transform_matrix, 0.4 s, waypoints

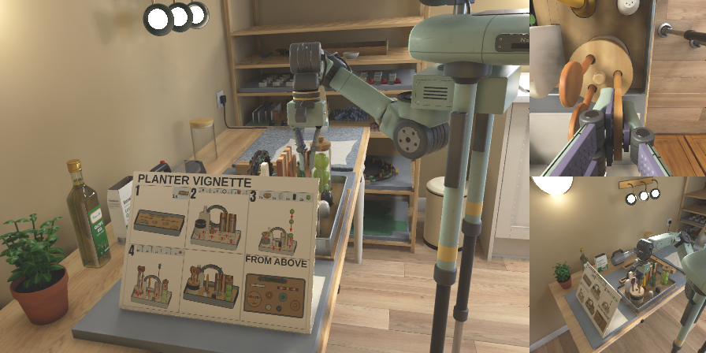R 414 273 252, -3 8 -100, -94 -34 0, 5. Base. Camera -116 1152 625, 56 -74 -37, -81 -58 -7
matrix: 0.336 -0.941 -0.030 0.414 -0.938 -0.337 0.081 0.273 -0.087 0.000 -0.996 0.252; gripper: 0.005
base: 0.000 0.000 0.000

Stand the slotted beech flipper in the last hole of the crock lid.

matrix: 0.336 -0.942 -0.029 0.414 -0.938 -0.337 0.082 0.273 -0.087 -0.001 -0.996 0.248; gripper: 0.000
